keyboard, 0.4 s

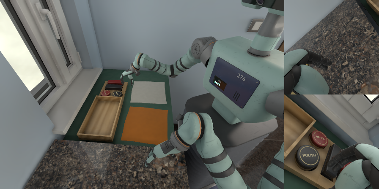R -103 553 738, -1 100 -5, -96 0 27, 47, tips 13 9 105, 18 69 105, 3 69 106. L 63 508 216, 0 100 0, 95 0 33, 81, tips 13 10 103, 18 -89 104, 3 -90 105. Base. Camera 663, 0 66 75, 100 0 0

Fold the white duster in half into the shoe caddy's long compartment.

R> d32 r2 s36 i2 q23
